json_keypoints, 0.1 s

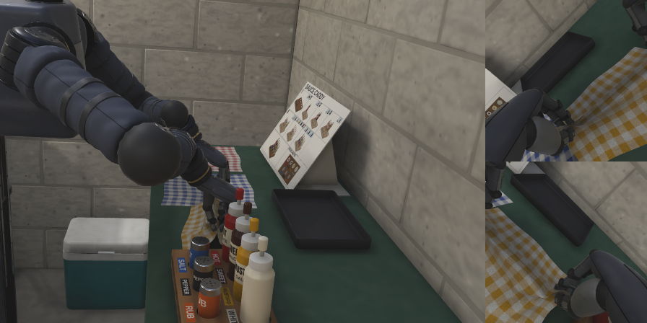R 443 -132 64, 3 0 -100, 98 18 3, 0, tips 16 35 125, 24 47 125, 7 46 125, -10 43 56, -22 42 51. L 438 70 63, 2 -1 -100, -99 17 -3, 0, tips 16 -42 122, 21 -57 125, 4 -58 125, -13 -54 122, -28 -56 109. Base. Camera 300 -1231 605, 15 93 -33, 99 -13 9
{"right": {"points": [439.6, -132.1, 183.6, 432.8, -133.4, 63.4, 452.5, -129.8, 63.9], "thumb": [16.3, 34.8, 124.9], "index": [24.3, 47.4, 124.8], "middle": [7.5, 46.2, 124.6], "ring": [-9.6, 42.5, 56.1], "little": [-21.8, 41.6, 51.1]}, "left": {"points": [435.0, 71.3, 183.2, 428.1, 71.8, 63.0, 447.9, 68.4, 63.5], "thumb": [16.1, -42.4, 122.4], "index": [21.4, -57.0, 124.7], "middle": [3.7, -57.9, 124.8], "ring": [-12.7, -54.0, 121.9], "little": [-28.0, -55.8, 109.3]}, "base": [0.0, 0.0, 0.000]}

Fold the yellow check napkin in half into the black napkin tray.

{"right": {"points": [441.6, -133.4, 199.0, 435.7, -134.2, 78.8, 455.3, -130.4, 79.4], "thumb": [17.2, 57.6, 116.6], "index": [20.7, 38.2, 120.8], "middle": [4.9, 37.7, 119.8], "ring": [-10.1, 42.0, 56.4], "little": [-21.5, 41.6, 51.2]}, "left": {"points": [438.5, 71.9, 198.2, 431.9, 72.9, 77.9, 451.6, 69.3, 78.5], "thumb": [17.0, -55.8, 116.8], "index": [20.7, -48.3, 121.4], "middle": [4.0, -55.1, 123.4], "ring": [-12.7, -54.1, 121.8], "little": [-27.9, -56.3, 109.4]}}
